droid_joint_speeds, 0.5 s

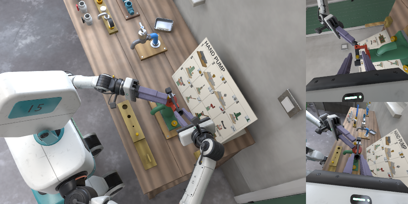R joints 101 56 -87 89 -46 68 -51, 520 -141 270, 11 76 -64, 99 -14 0, 22. L joints 24 20 -35 127 -154 40 -80, 502 -50 253, 67 -74 0, 0 0 -100, 40. Torso joints 291. Base. Camera 212 -410 1375, 20 31 -93, 85 -53 1

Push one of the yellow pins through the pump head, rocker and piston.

[0.00, 0.00, 0.00, 0.00, 0.00, 0.00, 0.00, 0.91, -0.10, 0.05, 0.04, 0.16, -0.01, 0.09, 0.05, 0.69, 0.000, 0.000, 0.000, 0.000]
